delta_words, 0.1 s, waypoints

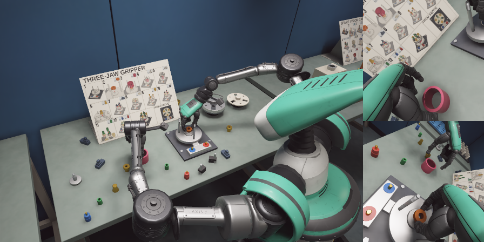R 51 768 924, 0 100 1, -88 0 -47, 13, tips 15 28 124, 15 67 125, 6 45 63, -10 43 56, -22 42 51. L -151 770 794, 0 100 1, 23 1 -97, 48, tips 15 -4 125, 15 -90 126, 6 -44 74, -10 -40 66, -21 -39 60. Base. Camera 840, 1 62 78, 100 -2 0

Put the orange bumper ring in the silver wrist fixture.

R down 2 away 2 tipnear 2 cw 1 close 13t502510498i501489497m500499501r500500500l501500500 L right 0 ccw 1 close 1t500500500i500500500m500500500r500500500l501501500
